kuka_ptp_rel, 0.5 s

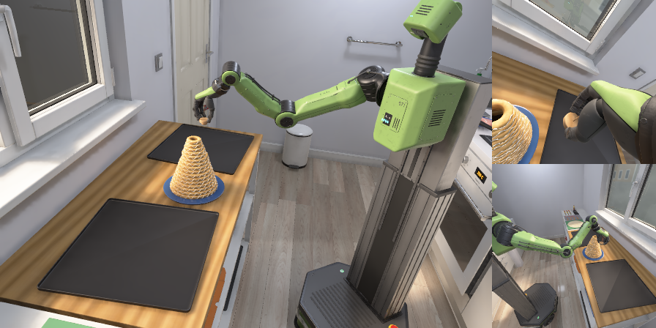R joints 50 32 79 -101 36, 613 -470 247, 2 1 -100, 56 -83 0, 31, tips 14 23 124, 21 68 126, 4 69 126, -13 63 122. Torso joints 740. Base. Camera 1024 714 758, -40 -77 -49, -90 42 7

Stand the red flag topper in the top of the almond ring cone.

PTP_REL {A1 5.34, A2 -8.53, A3 -3.65, A4 3.44, A5 -12.33}
GRIP(15.6)
